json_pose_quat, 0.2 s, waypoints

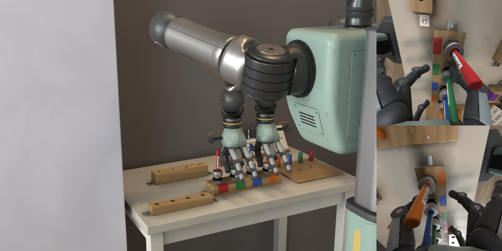R 456 -14 68, -2 -1 -100, -100 0 2, 39, tips 0 -30 145, 23 103 129, 0 27 146, -23 102 130. L 456 109 69, -2 0 -100, 100 0 -2, 40, tips 0 30 145, 23 -102 129, 0 -28 147, -23 -102 129. Base. Camera -890 857 647, 88 -39 -27, -41 -91 -2
{"right": {"position": [0.456, -0.014, 0.068], "rotation": [0.009, 0.706, -0.708, -0.004], "gripper": 0.039, "thumb": [0.000, -0.030, 0.145], "index": [0.023, 0.103, 0.129], "middle": [0.000, 0.027, 0.146], "ring": [-0.023, 0.102, 0.130]}, "left": {"position": [0.456, 0.109, 0.069], "rotation": [0.008, -0.707, -0.708, 0.005], "gripper": 0.040, "thumb": [0.000, 0.030, 0.145], "index": [0.023, -0.102, 0.129], "middle": [0.000, -0.028, 0.147], "ring": [-0.023, -0.102, 0.129]}, "base": [0.000, 0.000, 0.000]}

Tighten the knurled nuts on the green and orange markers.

{"right": {"position": [0.465, -0.030, 0.067], "rotation": [0.013, 0.706, -0.708, -0.005], "ring": [-0.023, 0.102, 0.129]}, "left": {"position": [0.465, 0.094, 0.067], "rotation": [0.010, -0.707, -0.708, 0.007], "thumb": [0.000, 0.029, 0.145], "ring": [-0.023, -0.102, 0.130]}, "base": [0.000, 0.000, 0.001]}
